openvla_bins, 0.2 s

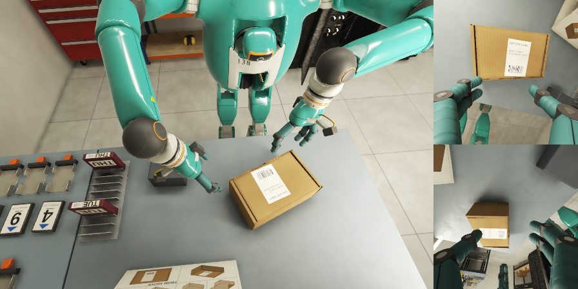R -20 74 556, 44 36 82, -45 -70 55, 80, tips 0 -49 145, 12 48 147, -12 48 147. L 203 -3 597, -15 66 74, -88 24 -40, 79, tips 0 48 145, 12 -47 146, -12 -48 147. Base. Camera 717, -3 -53 -85

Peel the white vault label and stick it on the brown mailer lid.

128 128 128 128 128 128 163 128 128 128 128 128 128 128 128 128 133 122 126 128 128 128 161 128 128 128 128 128 128 128 128 128 128 128 128
